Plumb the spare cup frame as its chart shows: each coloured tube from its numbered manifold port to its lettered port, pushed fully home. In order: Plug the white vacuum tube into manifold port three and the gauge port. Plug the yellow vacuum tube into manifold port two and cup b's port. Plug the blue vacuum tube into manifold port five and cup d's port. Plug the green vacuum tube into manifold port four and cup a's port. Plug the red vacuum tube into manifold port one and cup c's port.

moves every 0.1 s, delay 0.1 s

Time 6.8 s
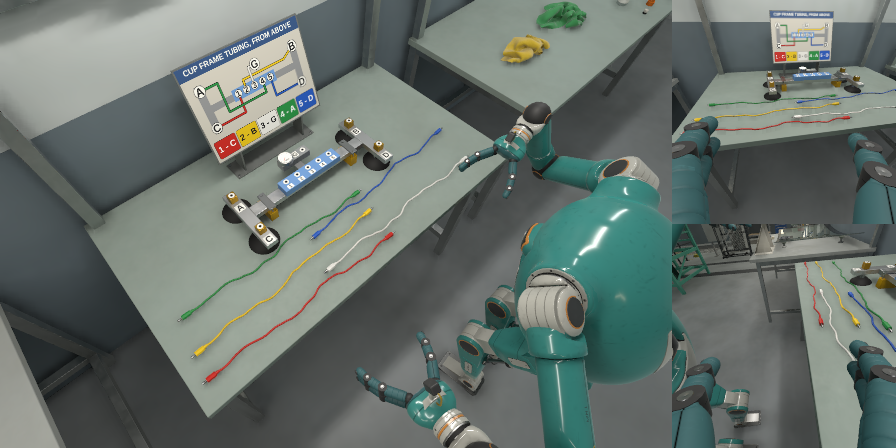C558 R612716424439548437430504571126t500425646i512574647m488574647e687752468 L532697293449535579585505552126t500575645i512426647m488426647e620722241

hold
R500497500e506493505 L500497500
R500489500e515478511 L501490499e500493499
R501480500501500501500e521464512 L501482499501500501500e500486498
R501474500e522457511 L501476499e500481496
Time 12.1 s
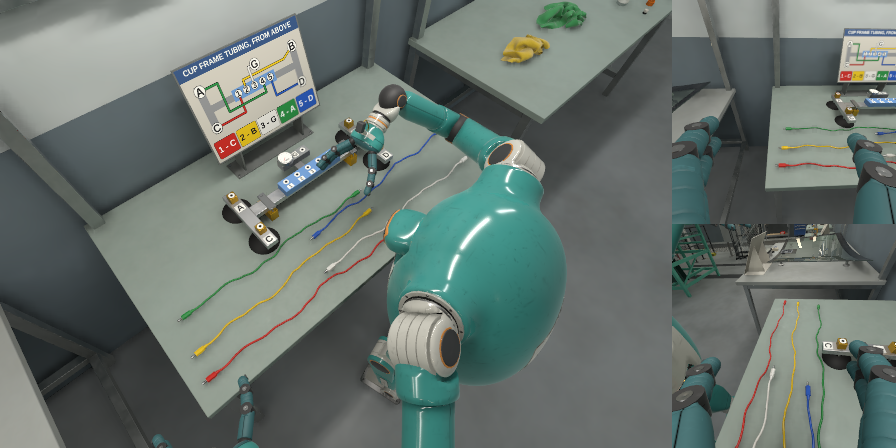C558 R510693407447548430421501561126t500427646i512572647m488572647e598708467 L450674267442538572579504561126t500573646i512428647m488428647e541701219

R520523520505506504500t500510499i500489499m500489499 L499528536495514495500t500490500i500511500m500511500
R525525524506506503500t500507499i500490499m500490499 L502531541495516497500t500492500i500511500m500511500
R528524525506507502500t500506500i500489500m500489500 L503532541496516498500t500494500i500511500m500511500
R530524525506507500500t500506500i500488500m500488500 L505531541496516499500t500494500i500511500m500511500
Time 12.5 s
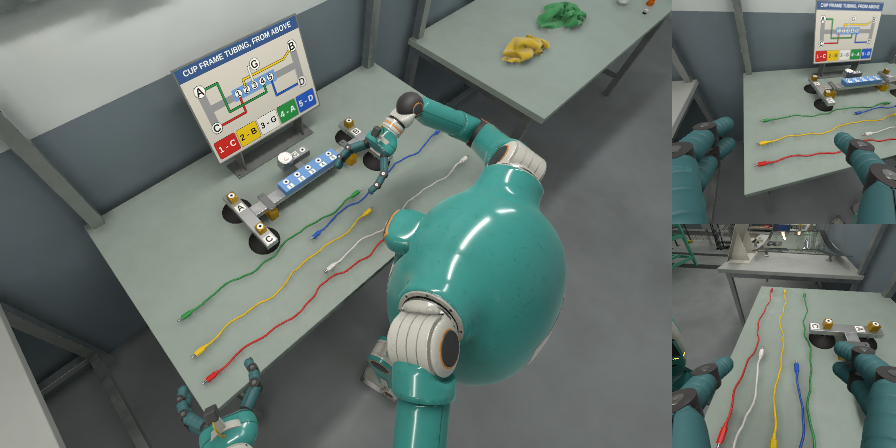C558 R518703416438550439427492568099t500440645i512557646m488557646e615712465 L450686282461546580590502543099t500560646i512443647m488443647e534700220

R532523525507506499500t500506500i500487500m500487500 L506530541496517500500t500494500i500511500m500511500
R534522527507506498500t500508500i500488500m500488500 L507530542496518501500t500493500i500511500m500511500
R535521527507505497500t500508500i500488500m500488500e545496482 L509529542496518502500t500492500i500511500m500511500
R537520528507505496500t500509500i500488500m500488500e542495481 L511528542496517502500t500492500i500512500m500512500
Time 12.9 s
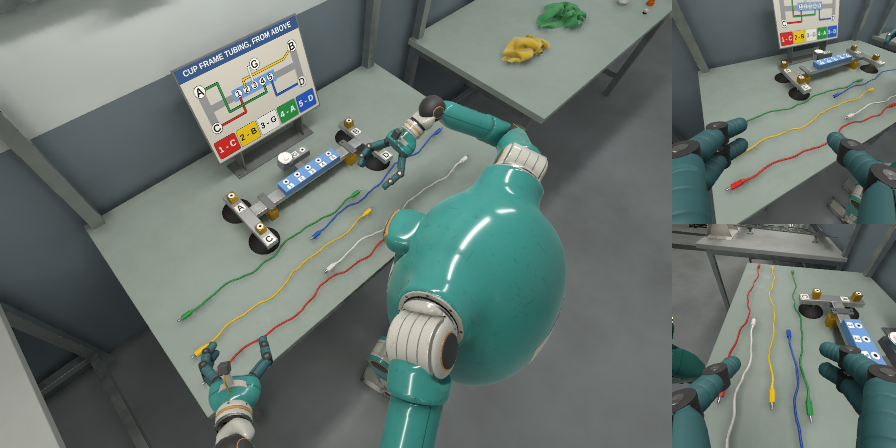C558 R533713428433556451434486574077t500448646i512542647m488542647e638711460 L453700301482551584598505518078t500552646i512457647m488457647e525703222

R539519528507505495500t500509500i500488500m500488500 L513527541496517502500t500491500i500512500m500512500
R540519528507504493500t500509500i500488500m500488500 L514526540495516502500t500491500i500512500m500512500
R540516528507503493500t500509500i500488500m500488500 L515523539495515503500t500491500i500512500m500512500
R540516528507502492500t500512500i500494500m500494500 L516523538495514503500t500489500i500511500m500511500
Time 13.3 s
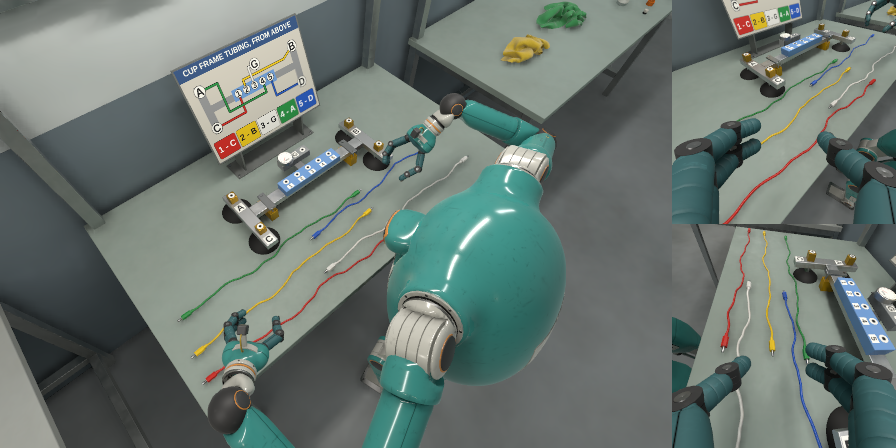C558 R550722441435566462438483576052t500459646i512528647m488528647e655708451 L459711319502556583599509492054t500541646i512470647m488470647e515704226

R541515527507501492500t500512500i500495500m500495500 L518522537495513502500t500488500i500506500m500506500
R542514527506501492500t500512500i500496500m500496500 L519521536494511502500t500487500i500504500m500504500
R542513527506501491500t500509500i500499500m500499500 L520520535493510503500
R542512527506500490500t500507498i500493498m500493498 L521518535493510503500t500492498i500508498m500508498
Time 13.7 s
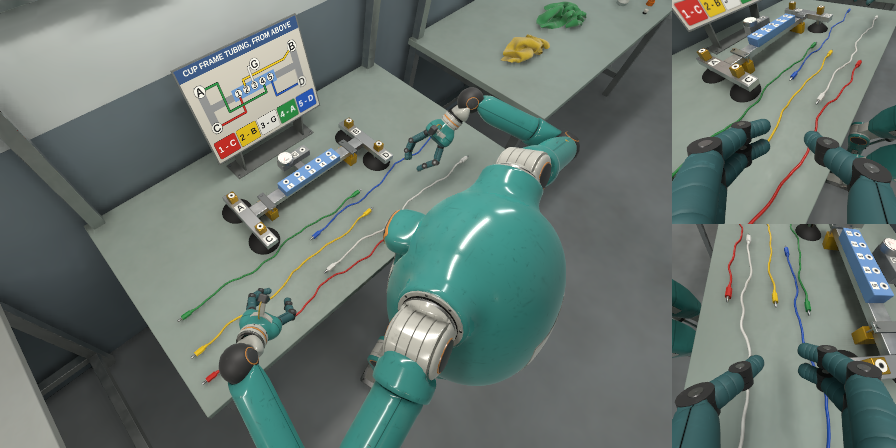C558 R568728453443576470438483576031t500473646i512521647m488521647e667703443 L467721336514564576596511473031t500527646i512479647m488479647e503704231

R543511527506499490500t500503500i500499500m500499500 L521517534492510503500t500496500i500501500m500501500
R543510526506499490500t500506498i500496499m500496499 L522517532491509504500t500492498i500505499m500505499
R543510526506499489500t500514495i500491497m500491497 L524516531490508504500t500498500i500497500m500497500e469504532
R544509525505498489500t500501500i500499500m500499500 L526515530489508504500i500498500m500498500
